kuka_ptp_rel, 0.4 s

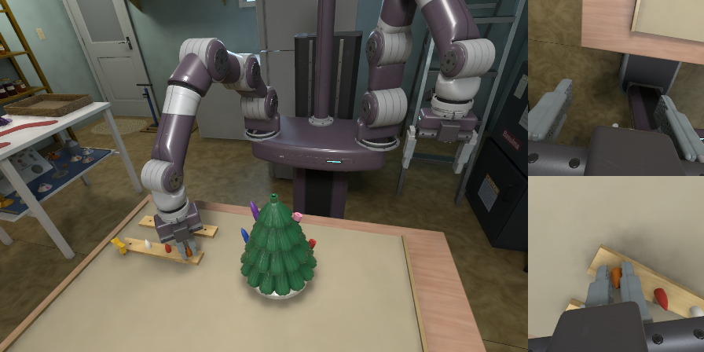R joints 7 40 15 82 0 42 -49, 520 -241 890, 0 0 -100, 67 -74 0, 14. L joints 27 -9 7 132 0 50 -27, 270 292 1055, 0 -1 -100, 0 -100 1, 94. Torso joints 685. Base. Camera 880 110 1404, -78 -29 -56, -30 95 -7

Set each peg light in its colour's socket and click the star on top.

R: PTP_REL {A1 -0.02, A2 -1.06, A3 -0.36, A4 0.41, A5 -0.01, A6 0.99, A7 0.03}
R: GRIP(0.4)
L: PTP_REL {A1 0.05, A2 -0.04, A3 0.00, A4 0.05, A5 0.01, A6 -0.01, A7 -0.06}
